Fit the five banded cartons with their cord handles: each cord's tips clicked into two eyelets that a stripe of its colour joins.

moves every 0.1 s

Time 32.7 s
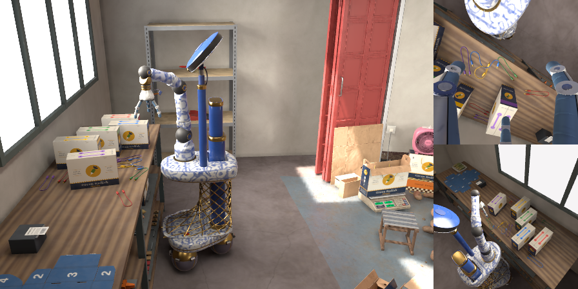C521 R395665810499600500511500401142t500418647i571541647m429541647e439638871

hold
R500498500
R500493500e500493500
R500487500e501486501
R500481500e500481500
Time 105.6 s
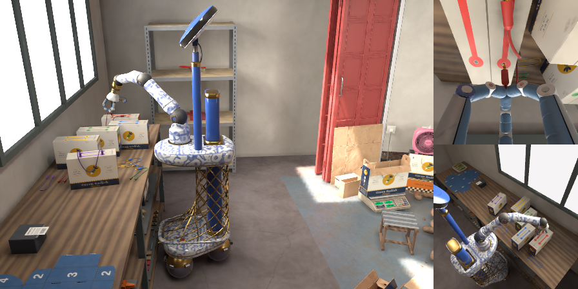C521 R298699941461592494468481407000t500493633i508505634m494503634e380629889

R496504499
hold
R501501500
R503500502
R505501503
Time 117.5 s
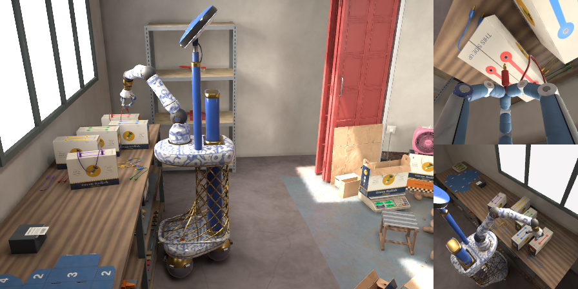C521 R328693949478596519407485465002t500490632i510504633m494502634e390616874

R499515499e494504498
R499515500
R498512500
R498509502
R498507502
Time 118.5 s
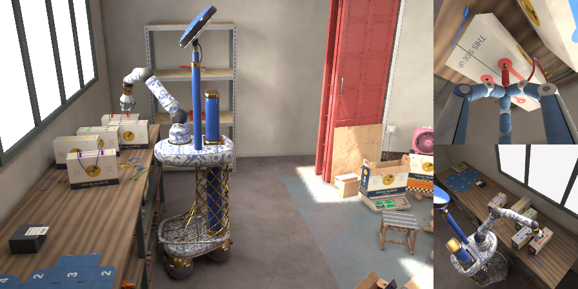C521 R327702950478596519407485465002t500490632i510504633m494502634e387618874

R507500495
R507501495
R505501497t500503499m506497496
R503501499t500503498i494498496m507497495
Rt500504498i493497496
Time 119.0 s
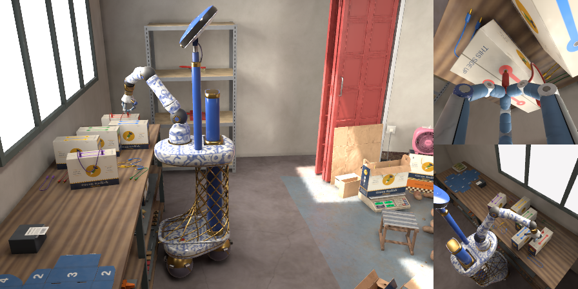C521 R330701947478596519408485465002t500491632i510504633m494503634e389616873

Rt500504497i492497495m508496493
R500501500t500505497i492496495m509496493
Rt500506496i490495493m511495491
R500503500t500510493i485492488m516492486
R500506501t500512491i482491485m519490482
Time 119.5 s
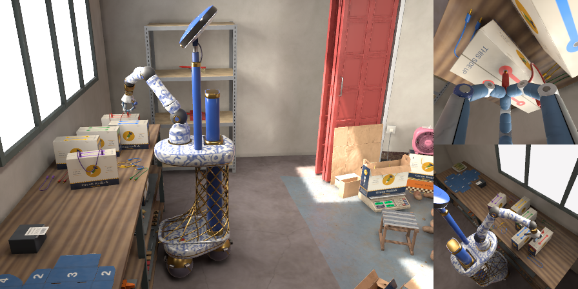C521 R330702947478596519408485465001t500491632i509504632m494502633e389616872

R500511501t500512491
R500513500
R500513500
R500513500
hold
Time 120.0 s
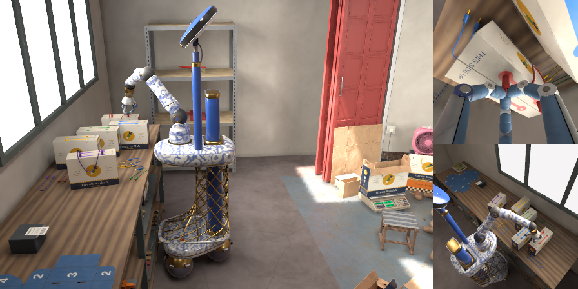C521 R330705947478596519408485465000t500492630i509505631m494502633e388617873

R500508501t500511493
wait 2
R500504501500500500500t500510494i484491488m517491485
R500501500t500503498i492496494m508496492
R500501500t500494501i502502499m496503498
R500501501t500490502i506504501m491506500
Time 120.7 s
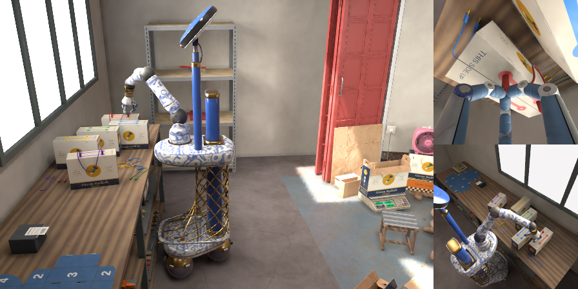C521 R330705947478596519408485465002t500491630i509505631m493503632e388617873

R500499501t500490503i507505502m489507501
R500496501t500492502i507504502m492506502
R500489500t500498501i503502501m497502501
R501484500i501500500
R504483501500501500500t500501500
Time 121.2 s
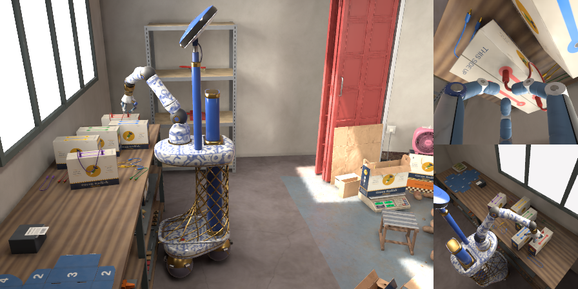C521 R330701947478596519408485465021t500481633i516510633m484509633e390616873

R509484503499502500500t500501499
R517491507497504500500i499500500
R526500510496507500500
R535505513495509501500e508496506
R541506515494511500500
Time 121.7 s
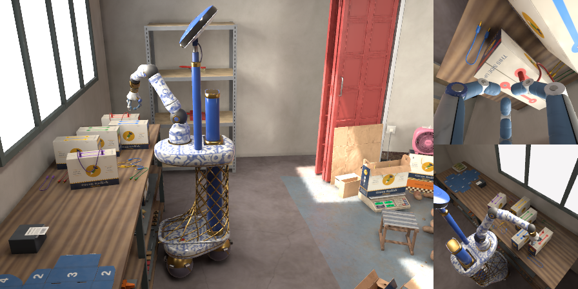C521 R342698952478596516405483475020t500482632i516509633m484509633e394613874

R542510515494511500500
R540516515494510500500
R534522513495509499500
R527526510496508499500
R519528507497506499500
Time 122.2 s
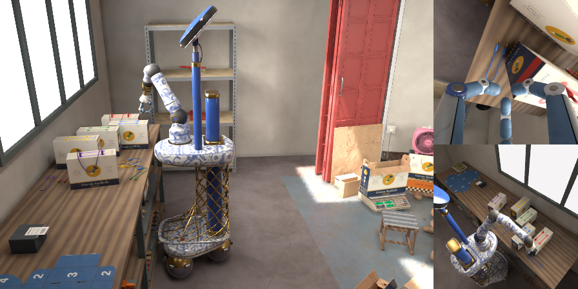C521 R362708958481598509402481495020t500482632i515509633m484509633e397614881

R513526505498503500500
R508519503499502500500
R505512501
R502506500
hold
